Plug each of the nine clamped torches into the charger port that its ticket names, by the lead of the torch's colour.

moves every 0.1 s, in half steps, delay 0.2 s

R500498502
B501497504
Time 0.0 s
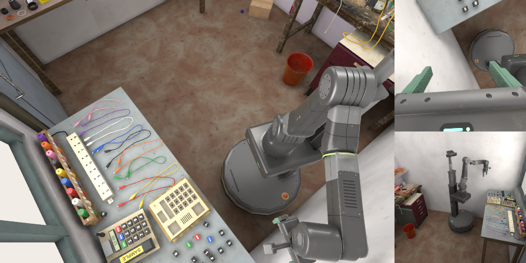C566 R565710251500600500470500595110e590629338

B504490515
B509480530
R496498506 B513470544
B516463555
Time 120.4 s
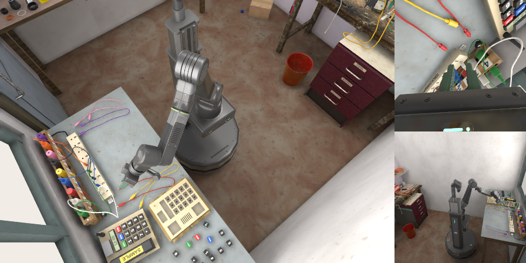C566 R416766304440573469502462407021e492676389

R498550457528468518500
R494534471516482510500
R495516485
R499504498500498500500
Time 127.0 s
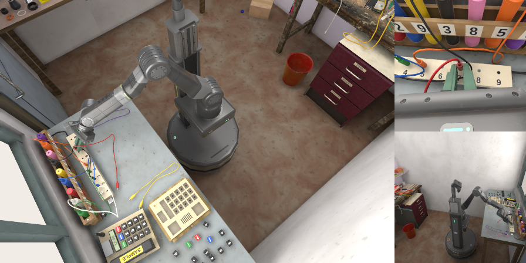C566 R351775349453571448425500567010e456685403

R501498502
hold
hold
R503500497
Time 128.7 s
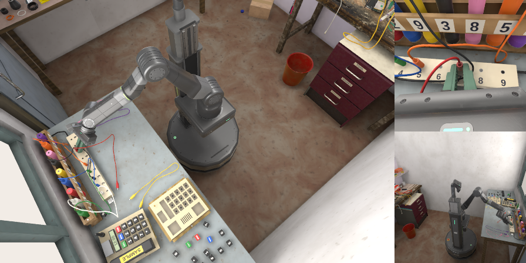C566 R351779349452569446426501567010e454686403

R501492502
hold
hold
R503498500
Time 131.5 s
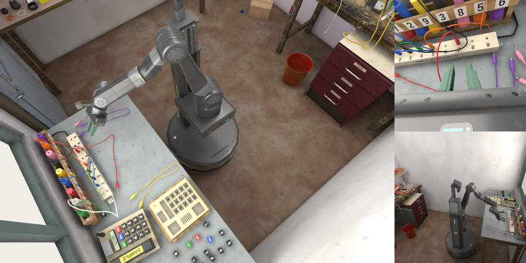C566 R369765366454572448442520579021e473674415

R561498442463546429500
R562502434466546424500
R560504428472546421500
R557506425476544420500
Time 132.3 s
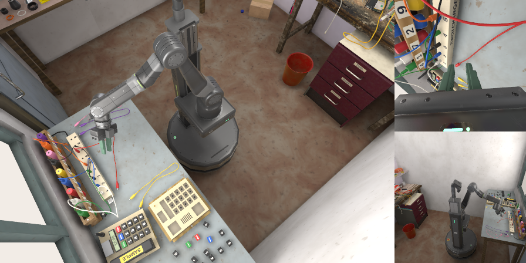C566 R393766340497576435553556563021e472675409

R537532421506530430500
R527534433509524443500
R514530451509514464500
R505520472504508480500
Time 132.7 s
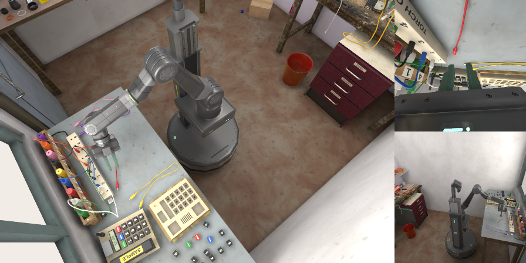C566 R403773321525572435589509544021e461684396

R502508487
hold
hold
R503500500
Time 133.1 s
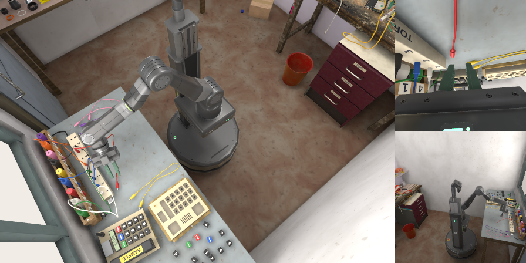C566 R403776317529571436591500541021e459687393

R502504496500502500500
R501508489500506500500
R499518480500514500500
R499528472498518501500
R498536470498518501500
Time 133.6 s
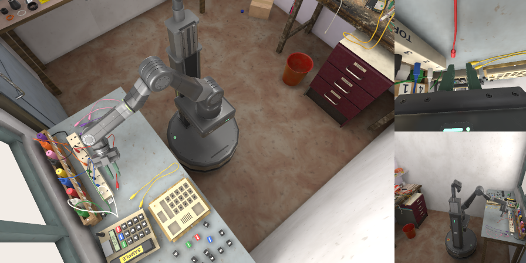C566 R403777316527571435593500538021e459687392

R498540473500516500500
R500530484500510500500
R500518494498504501500
R502510499
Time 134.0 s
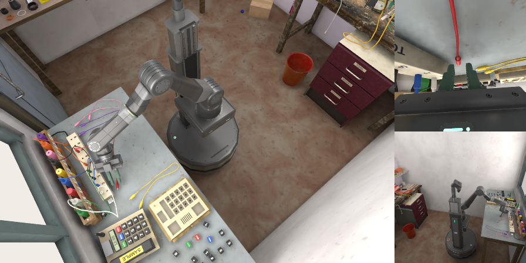C566 R402786309519571432597500526021e458690389

hold
R503500500500500500500
R501498502500500500479
hold
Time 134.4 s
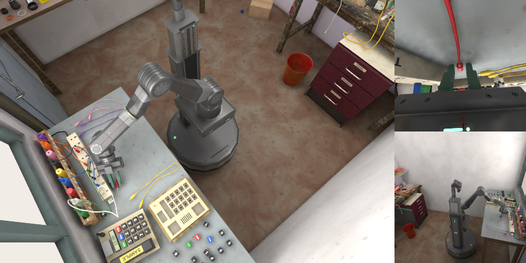C566 R402788309518570431597500525021e457690388

hold
R503500500
hold
hold
hold
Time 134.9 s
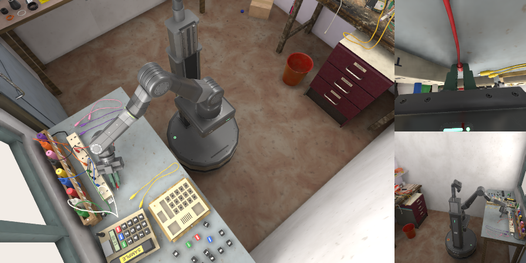C566 R402787309518570431597501525010e457690388

hold
R503488500500500503500
R504472502498498507500
R506448508500490521500
R510432515504480536500
R510426518510468552500
R504428520516458562500
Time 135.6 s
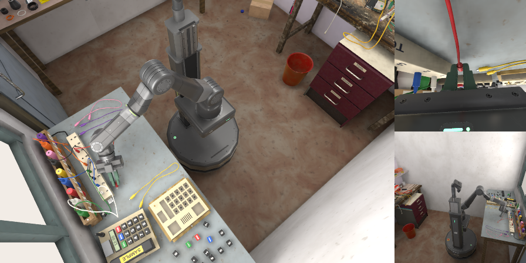C566 R403780310513572432595511530010e464684392

R492434515520454570500
R480442507523450573500
R470450499527448574500
R462452496530448572500
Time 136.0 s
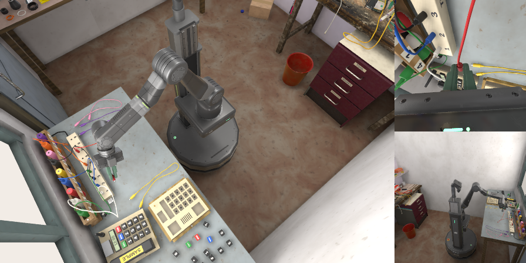C566 R402765314496582443565545561010e476678396

R457454492533450569500
R454456489534450568500
R447460485537450565500
R438464477539452564500
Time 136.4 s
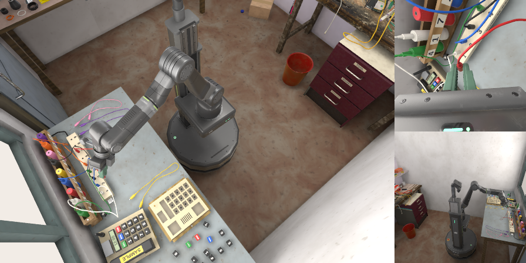C566 R393755313470585457508548588010e480677394

R423476466535460557500
R416486454529470546500
R417500450519482534500
R430510455510490523500
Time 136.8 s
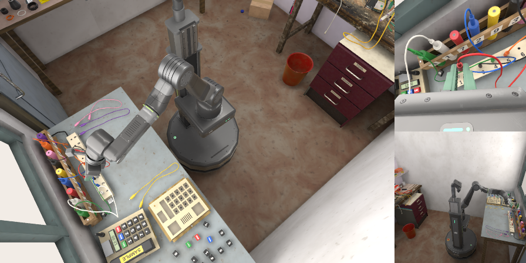C566 R380748308449579465466519592010e477681388

R451512471506496513500
R471510485502498506500
R489504493
hold
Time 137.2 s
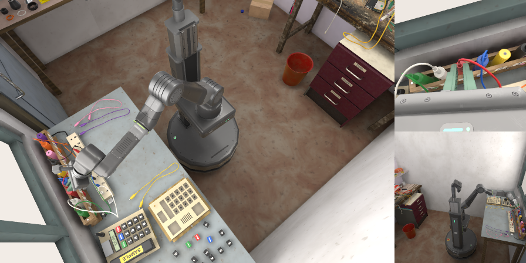C566 R364750298438572468454501589010e468691377

hold
hold
R501500502
hold
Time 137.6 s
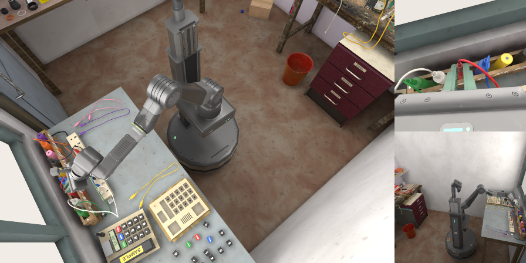C566 R363751297438571467454501589010e467691376

R501500502497502503500
R503502503495502504500
R503506503
R501508502
R500516500
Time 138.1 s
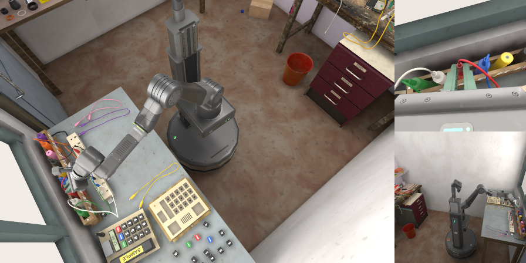C566 R363752297437570466455502589010e468691377

R501522502
R501526502
R501532502
R501536502502500496500
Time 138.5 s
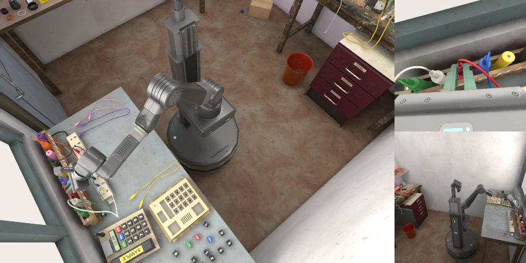C566 R363753297435568465455502589010e467691377

R501532502
R501524502
R501514502
R501504502
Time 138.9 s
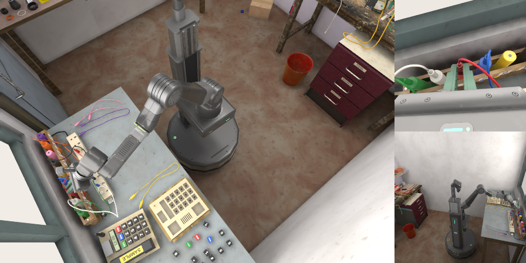C566 R363754297435567465454503589010e467691377

R504496502
R504494502
hold
hold
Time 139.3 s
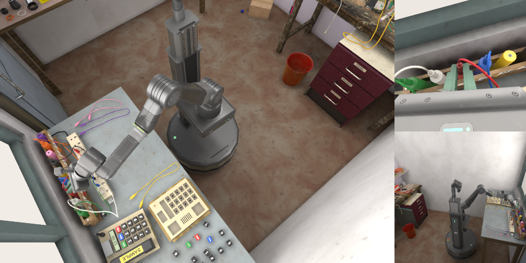C566 R363754297437570466455502589010e467691377

R504494502500500500511
hold
hold
hold
R505496503
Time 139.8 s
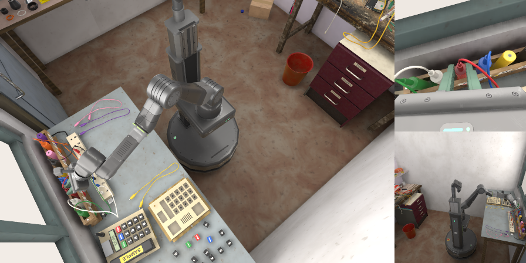C566 R363754297437570466455502589021e467691377

R515492508
R535484520503496500500
R559476532506492498500
R580470542510488499500
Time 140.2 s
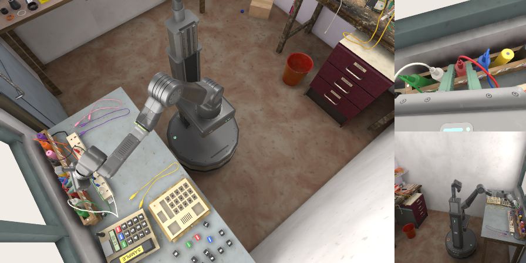C566 R367752299437570466454501589021e470688379

R597470552517480504500
R601478553523466509500
R596490547533454514500
R584504534544442520500
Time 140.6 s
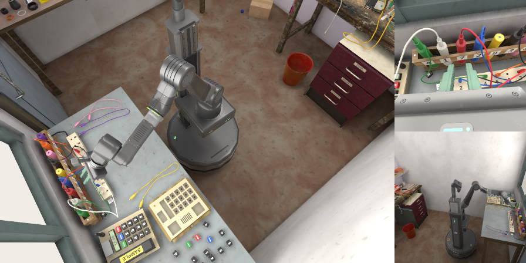C566 R387746309441572464440490579021e484677392

R571514518549430527500
R560520509550426531500
R552522503551424532500
R547524499553422534500
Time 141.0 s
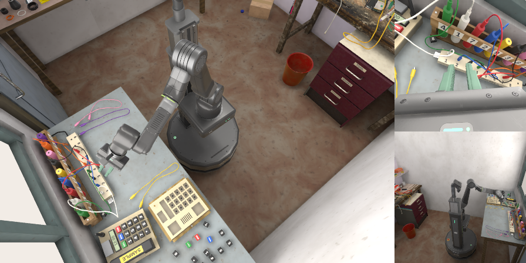C566 R402749314445574461417455532021e492672401

R544526496551422535500
R542526493550422537500
R539526493547422536500
R538526492547420536500
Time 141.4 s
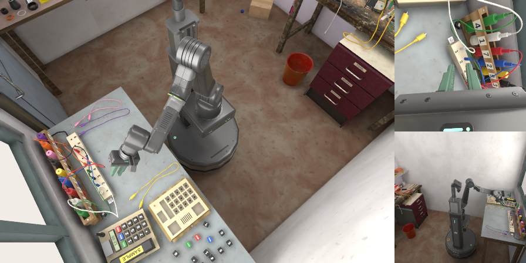C566 R411754314448575459429436472021e494671402

R538530492547420539500
R536534487545420538500
R535536486545422538500
R531540484544422539500
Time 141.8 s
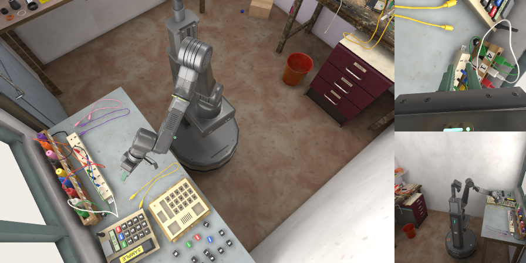C566 R419761312452576456482443420021e496671401

R528546481544420539500
R522552476543424535500
R515556474537436528500
R509552477527450522500
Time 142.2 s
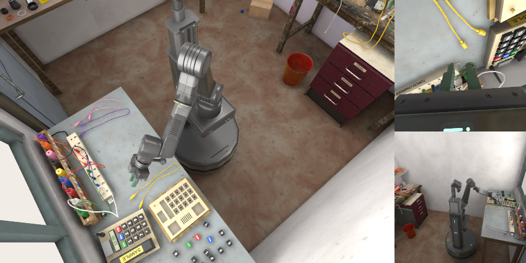C566 R425770307457578455546476414021e495673397

R503538482517468514500
R499522490509484508500
hold
hold
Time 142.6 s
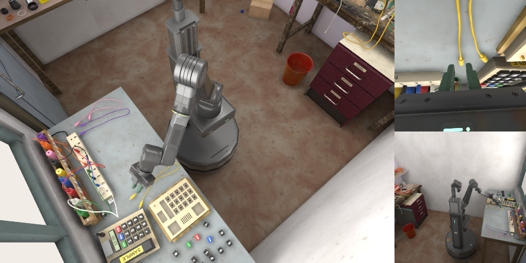C566 R426781302460581457574500432021e492677387

hold
hold
R495502494502502499500
R487508485505502496500
R481520477506502495500
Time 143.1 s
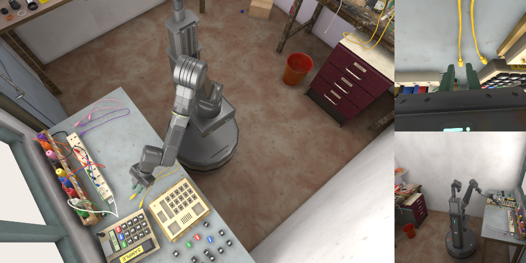C566 R426781302460581457574500432021e491677386

R479528476505504493500
R484528485
R493518495
R500508500
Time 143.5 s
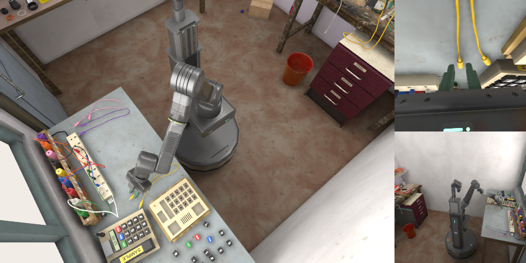C566 R422786297463584461572499431021e487682379

R501504502
hold
hold
R501498502500500500479
